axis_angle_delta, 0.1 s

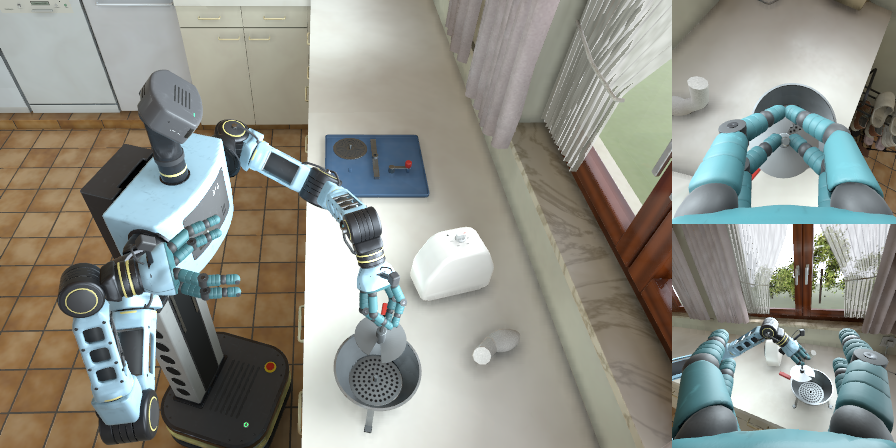R 312 -257 1464, 77 63 -7, 63 -78 -7, 112, tips 19 -66 131, 19 66 131, -19 66 131, -19 -66 131. L 595 -121 1185, 42 -46 -78, -70 -72 5, 0, tips 19 8 131, 19 -5 131, -19 -9 132, -19 13 131. Base. Camera 646 -721 2124, -19 66 -73, 96 29 1

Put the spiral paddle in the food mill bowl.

right position: 0.0 -0.1 0.0; rotation: -0.18 -0.76 0.62 0.1
left position: 0.7 -4.8 -2.3; rotation: -0.35 -0.20 -0.91 2.4; gripper: 0.0; thumb: 0.0 -0.1 -0.1; index: 0.0 0.4 -0.2; middle: 0.0 0.7 -0.3; ring: 0.0 -0.6 -0.2
base: 0.0 0.0 0.0
